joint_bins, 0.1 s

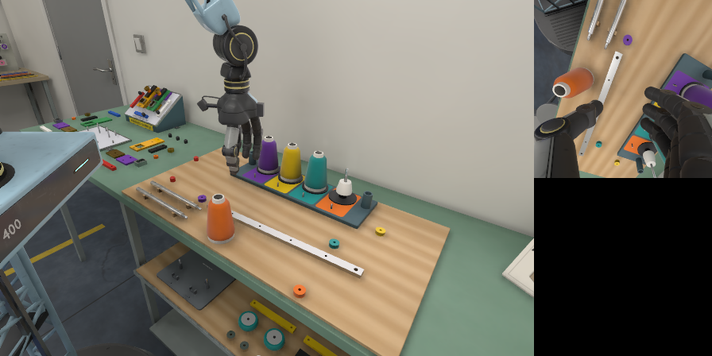R joints -51 26 -17 124 14 32 -50, 488 315 173, 1 1 -100, 28 96 1, 67, tips 0 -46 176, 30 44 178, 0 44 178, -30 44 178. Torso joints 592. Base. Camera 531 -416 526, 3 87 -49, 100 -3 2

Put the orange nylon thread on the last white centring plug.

131 124 126 137 129 123 126 112 128 128 128 128 128 128 128 128 128 128 128 128 128 128 128 128
